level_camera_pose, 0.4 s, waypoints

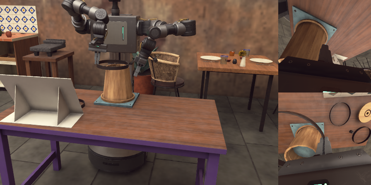R -260 357 1605, -11 99 0, -99 -11 -1, 3. L -13 432 1611, -37 93 -1, 3 0 -100, 0. Base. Camera 1380, 1 33 95, 100 -2 0
R435589651489599500401489499003 L497608653463593499503500400000 B500500500

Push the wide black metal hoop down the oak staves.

R436589651489599500401489499000 L498608653462593499503500400000 B441500501
